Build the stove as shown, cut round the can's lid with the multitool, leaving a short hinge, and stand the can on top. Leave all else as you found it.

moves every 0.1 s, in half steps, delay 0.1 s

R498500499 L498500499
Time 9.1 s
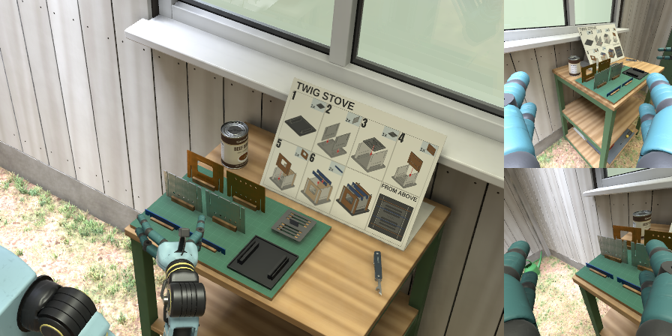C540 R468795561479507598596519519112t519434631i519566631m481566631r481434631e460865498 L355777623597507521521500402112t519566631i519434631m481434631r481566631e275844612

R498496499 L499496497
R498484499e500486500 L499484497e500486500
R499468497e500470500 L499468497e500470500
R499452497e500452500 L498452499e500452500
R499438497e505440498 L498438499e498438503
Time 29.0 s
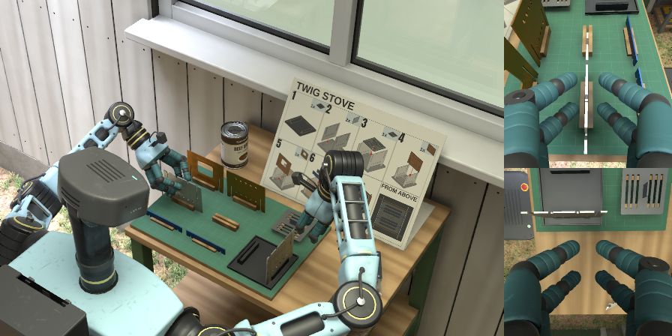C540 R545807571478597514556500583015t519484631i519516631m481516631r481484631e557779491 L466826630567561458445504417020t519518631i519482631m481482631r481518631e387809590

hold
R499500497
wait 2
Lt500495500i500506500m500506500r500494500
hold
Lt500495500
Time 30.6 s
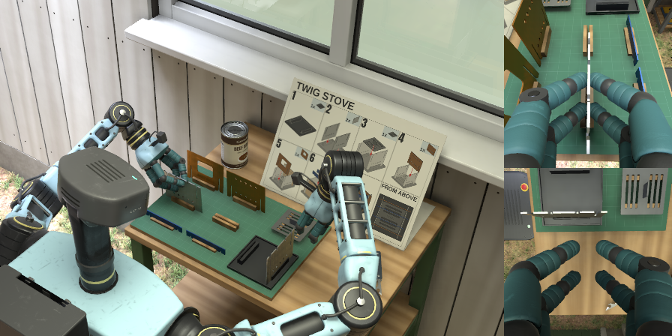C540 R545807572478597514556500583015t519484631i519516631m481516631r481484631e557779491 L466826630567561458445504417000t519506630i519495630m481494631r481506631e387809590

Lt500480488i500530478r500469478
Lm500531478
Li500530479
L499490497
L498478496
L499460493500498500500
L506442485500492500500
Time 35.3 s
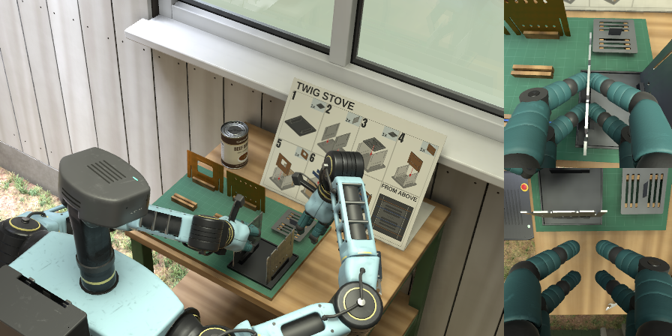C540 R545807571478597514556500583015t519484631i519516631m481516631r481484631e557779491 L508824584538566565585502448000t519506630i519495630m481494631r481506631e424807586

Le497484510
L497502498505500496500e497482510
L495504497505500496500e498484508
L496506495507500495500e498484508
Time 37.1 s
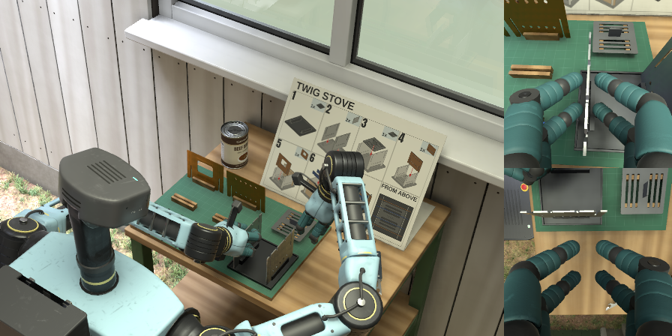C540 R545807571478597514556500583015t519484631i519516631m481516631r481484631e557779491 L508825583540562568585502448015t519516631i519485631m481485631r481515631e423802588

L498486499
L498462499e507466508
L498438499e510440515
L498422499e513416517
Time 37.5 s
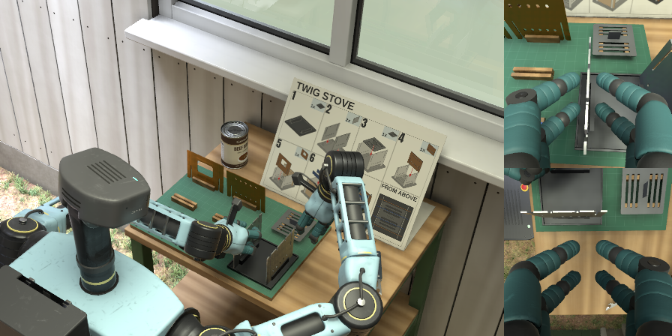C540 R545807571478597514556500583015t519484631i519516631m481516631r481484631e557779491 L508821583540561568585501448015t519516631i519484631m481484631r481516631e424798589

L496420502500508500500e496406523
L496428507500524500500e470402529
L496444511501540498500e436422535
L497462514501552498500
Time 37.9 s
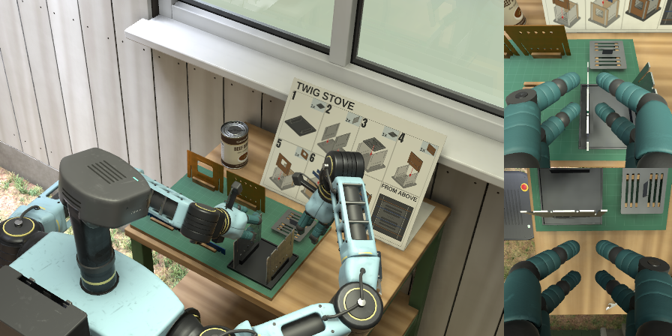C540 R545807571478597514556500583015t519484631i519516631m481516631r481484631e557779491 L508810584547561564580502440015t519516631i519484631m481484631r481516631e421784593

L498476515501558498500
L500482516501560498500
L499486518499562497500
L499486518499562497500
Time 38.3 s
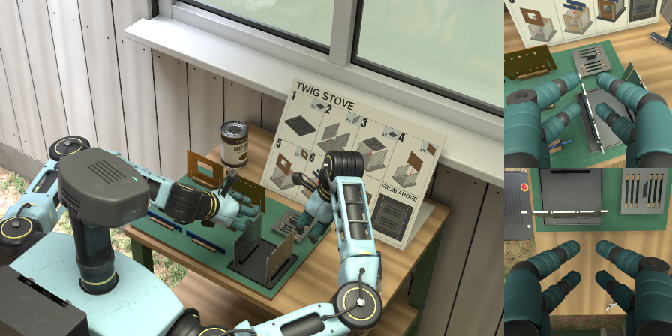C540 R545807571478597514556500583015t519484631i519516631m481516631r481484631e557779491 L509806586565561546557502418015t519516631i519484631m481484631r481516631e407781597

L499488518499564497500e415510507
L499486518502564497500e427510502
L501486519502564497500
L501484519502562497500
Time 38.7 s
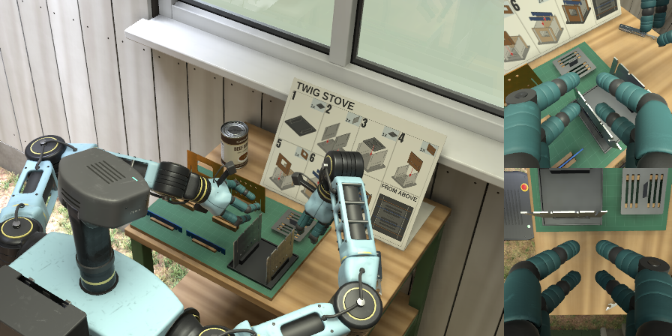C540 R545807571478597514556500583015t519484631i519516631m481516631r481484631e557779491 L509805588577560522526502404015t519516631i519484631m481484631r481516631e394782598

L503486520500562496500
L503486520500562496500
L504484521500562496500
L504484521500562496500
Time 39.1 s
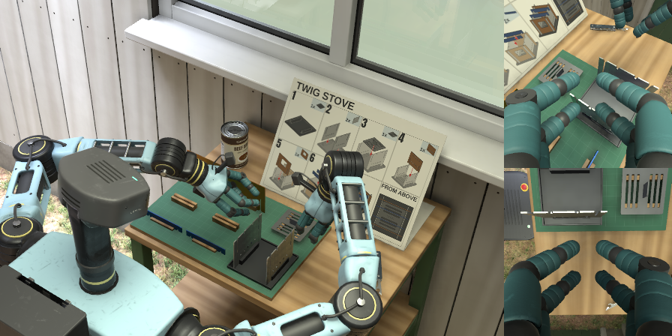C540 R545807571478597514556500583015t519484631i519516631m481516631r481484631e557779491 L510803591580560496493502400015t519516631i519484631m481484631r481516631e390782598

L505484519500562496500
L505484516500562496500
L504486514500560496500
L505486512500554496500
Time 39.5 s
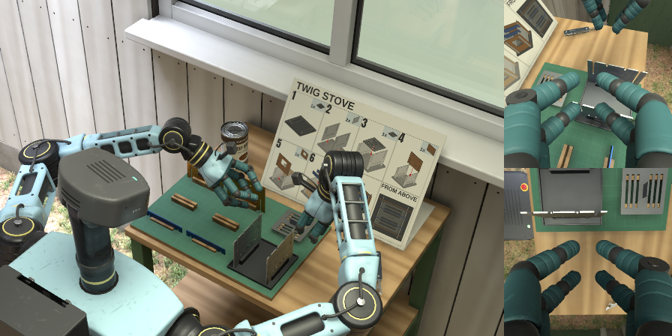C540 R545807572479597514556500583015t519484631i519516631m481516631r481484631e557779491 L510800594575559470461502408015t519516631i519484631m481484631r481516631e395785598

L502490508500542496500
L502492504
hold
hold
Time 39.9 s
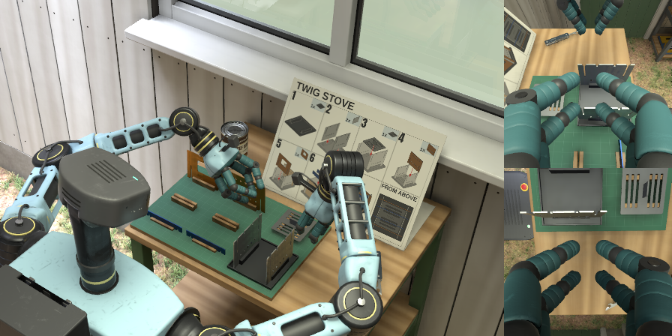C540 R545807572478597514556500583015t519484631i519516631m481516631r481484631e557779491 L511799595569557456445503417015t519516631i519484631m481484631r481516631e401787597

hold
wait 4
L498500496
hold
L499500497
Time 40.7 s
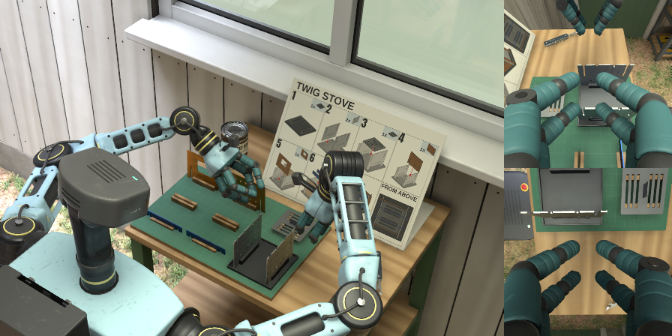C540 R545807571478597514556500583015t519484631i519516631m481516631r481484631e557779491 L511799594569557456445503417015t519516631i519484631m481484631r481516631e401787597

hold
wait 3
B506506500
B515517500
B526528500
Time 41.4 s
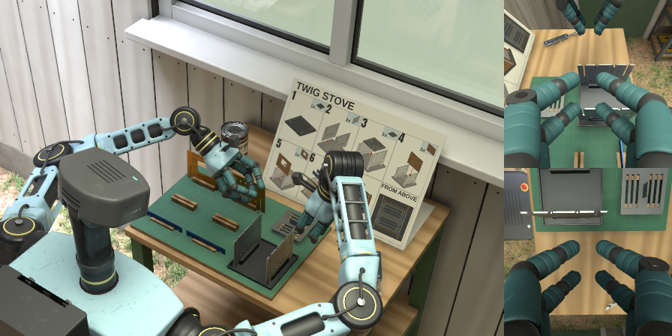C540 R544806574478596515556500583015t519484631i519516631m481516631r481484631e556779495 L511799597569558457445504417015t519516631i519484631m481484631r481516631e401787601

B533537501
B538542501
B539543501
B536539501
